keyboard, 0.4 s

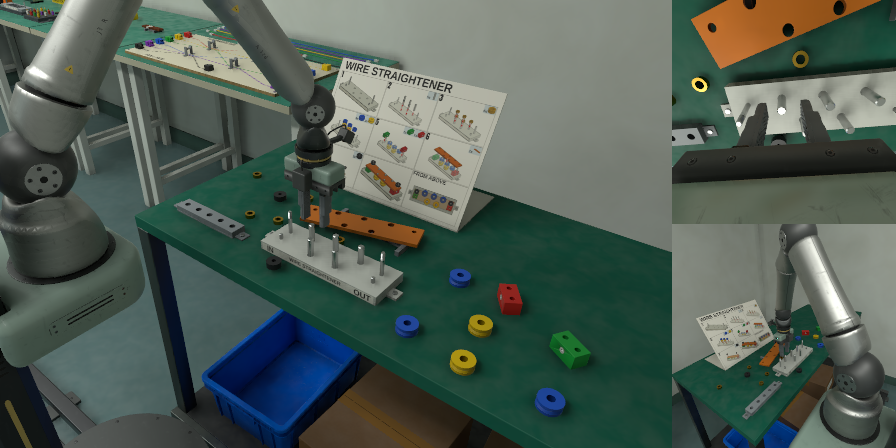R -35 551 890, 0 100 0, 78 0 -62, 38. Base. Camera 627, 1 54 84, 100 -1 0

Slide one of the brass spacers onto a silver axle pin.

> d44 f13 w16
